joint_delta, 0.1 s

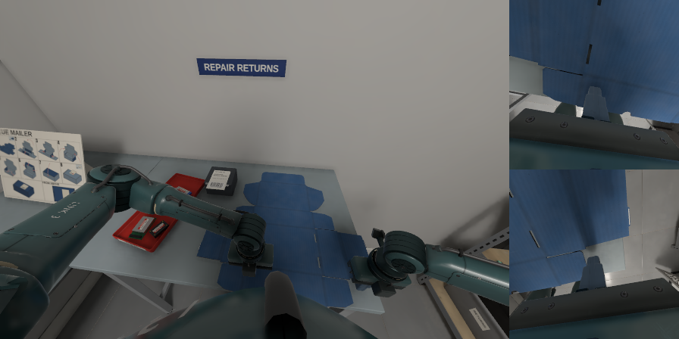R joints 47 68 -81 127 58 -75 62, 299 -263 31, 0 1 -100, -1 -100 -1, 0. L joints 71 23 -106 115 64 -77 98, 303 40 34, 0 -1 -100, -1 -100 1, 0. Torso joints 502. Base. Head 7 40. Camera 114 10 579, 76 9 -65, 12 -99 0

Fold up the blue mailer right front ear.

R477462488469464513516501 L474494485469473521489501 B500500500
